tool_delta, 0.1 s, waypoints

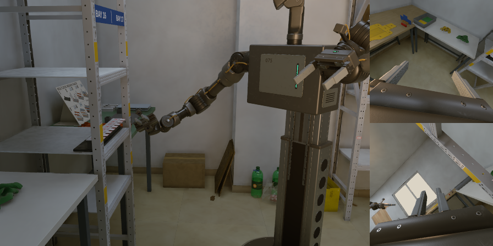R -214 364 1511, -19 -44 -88, -88 47 -5, 24. L 356 116 919, -77 58 -28, -34 0 94, 110. Base. Camera 1380, 0 25 97, 100 0 0

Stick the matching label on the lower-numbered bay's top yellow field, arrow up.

R512526469482521508500 L500500500 B500500500
